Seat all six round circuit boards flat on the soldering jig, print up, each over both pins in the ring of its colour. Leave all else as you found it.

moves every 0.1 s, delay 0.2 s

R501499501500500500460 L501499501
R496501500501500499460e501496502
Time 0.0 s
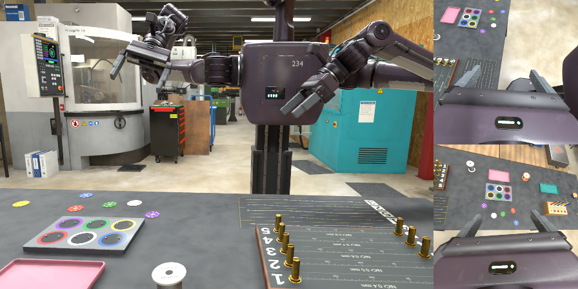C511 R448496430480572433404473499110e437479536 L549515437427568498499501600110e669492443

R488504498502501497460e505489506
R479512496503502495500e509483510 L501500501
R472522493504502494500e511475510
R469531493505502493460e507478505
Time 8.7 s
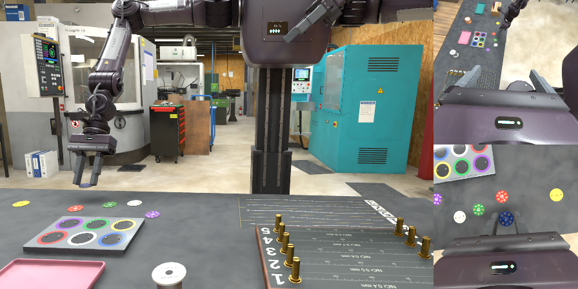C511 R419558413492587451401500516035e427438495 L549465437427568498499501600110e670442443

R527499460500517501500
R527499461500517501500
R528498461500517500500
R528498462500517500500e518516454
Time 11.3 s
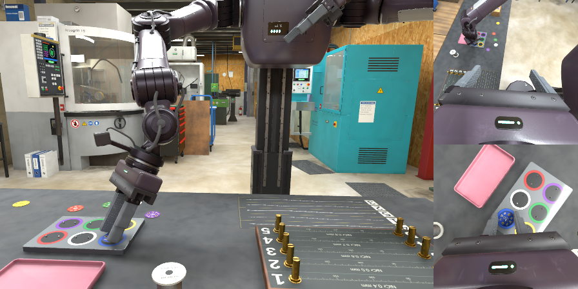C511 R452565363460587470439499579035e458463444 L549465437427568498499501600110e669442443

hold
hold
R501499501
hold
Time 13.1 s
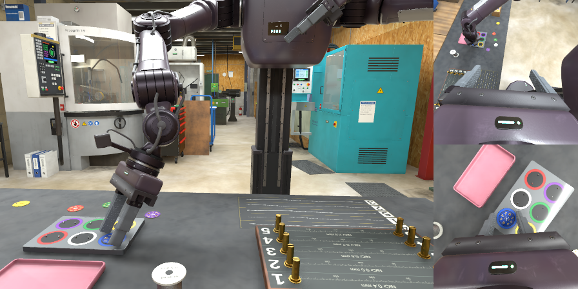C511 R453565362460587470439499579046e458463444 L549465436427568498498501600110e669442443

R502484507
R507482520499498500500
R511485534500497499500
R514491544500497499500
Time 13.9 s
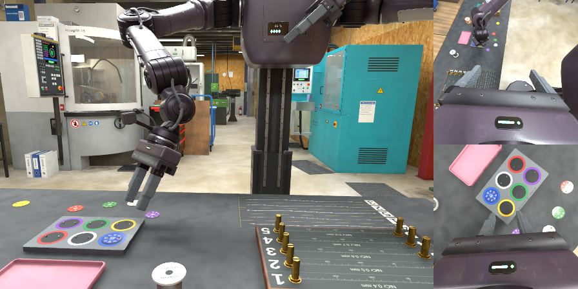C511 R460558383463587467434500575046e444457456 L549465437427568498499501600110e669442443

R506509517500499500500
R503508508
R501506503
hold
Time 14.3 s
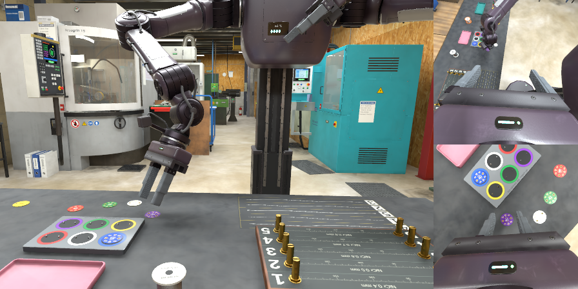C511 R463561394464587466432500573046e440458461 L549465436427568498499501600110e669442443

hold
R501500501
R501505501
R501510501500500499500
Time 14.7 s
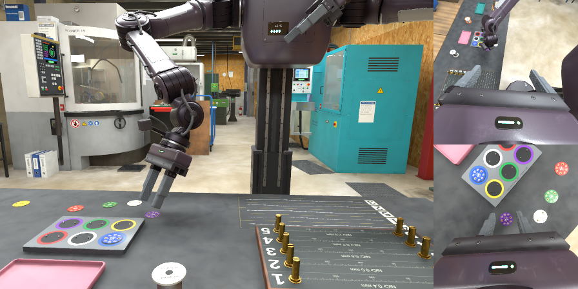C511 R463563394464587467432500573046e441458461 L549465436427568498499501600110e669442443

R501511501
R501510501
R501508501
R500505501
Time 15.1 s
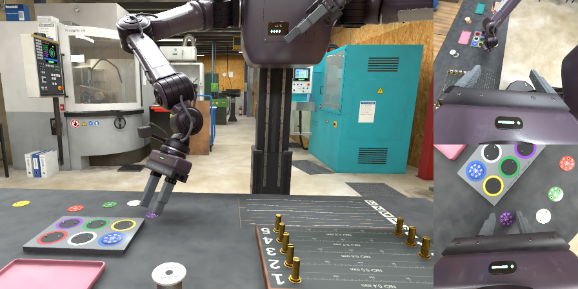C511 R464567394465587467432500573046e442460461 L549465436427568498499501600110e669442443

hold
hold
hold
R501501502500500500485
hold
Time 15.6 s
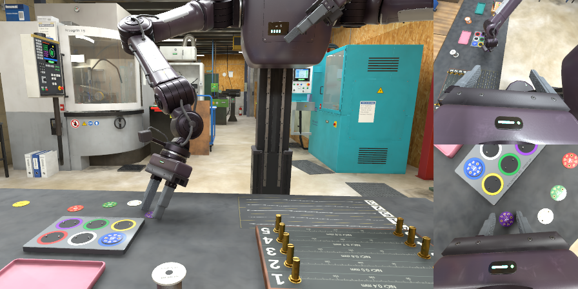C511 R463569394464587467432500573046e442461460 L549465437427568498499501600110e669442443

hold
hold
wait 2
R500501501
hold
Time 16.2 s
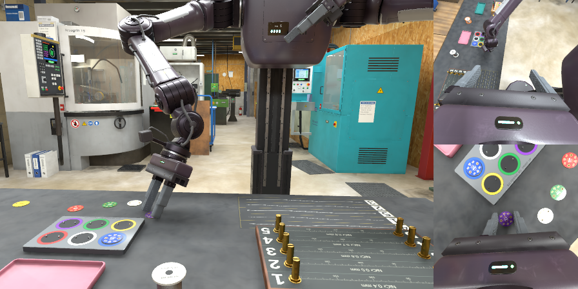C511 R464569394464587467432500573035e443461460 L549465437427568498499501600110e669442443

R500501501500499500495
hold
hold
R499492501
R497483500e495491501
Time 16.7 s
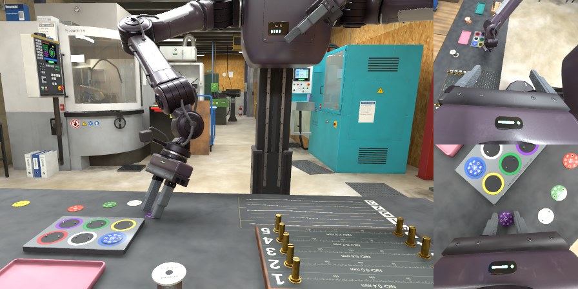C511 R464569394464587466431500573035e442461460 L549465437427568498499501600110e669442443

R487475495500495500500e490483505
R475474490500490500500
R464482485500487500500
R458492481500484500500
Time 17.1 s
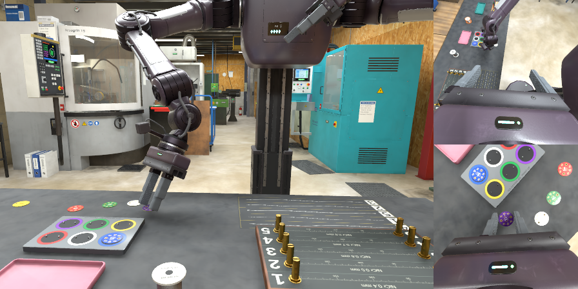C511 R459561392466587465427500569035e438454464 L549465436427568498498501600110e669442443

R455497479500483500500
R456499480499483500500
R459501482499483500500
R463502484499485500500
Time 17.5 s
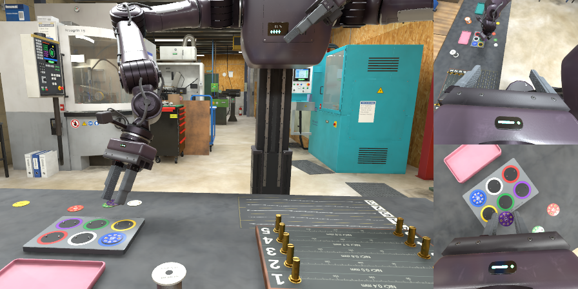C511 R441558383475588458413499550035e434450469 L549465437427568498499501600110e669442443

R475506489500490500500
R487510495500495500500
R496509499499498501500
R500506502
